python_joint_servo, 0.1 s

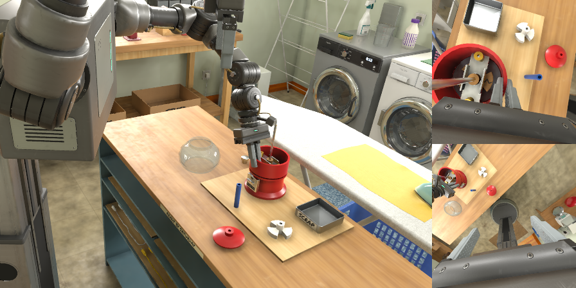R joints 161 9 -124 114 -40 56 -161, 380 -77 579, 0 0 -100, 0 -100 0, 110. L joints 83 43 -116 96 -35 -4 79, 555 238 127, 21 -37 -91, -87 -50 0, 7. Torso joints 869. Base. Camera 283 -896 828, 11 87 -49, 99 -7 8
right.servo_j([2.802, 0.157, -2.159, 1.982, -0.697, 0.977, -2.803])
right.gripper.move(0.110)
left.servo_j([1.448, 0.743, -2.017, 1.668, -0.618, -0.066, 1.387])
left.gripper.move(0.007)
torso.move(0.869)
base.move(0.000, 0.000, 0.000)

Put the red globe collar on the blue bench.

right.servo_j([2.803, 0.159, -2.157, 1.985, -0.696, 0.976, -2.802])
left.servo_j([1.490, 0.761, -2.000, 1.715, -0.661, -0.068, 1.416])
left.gripper.move(0.000)
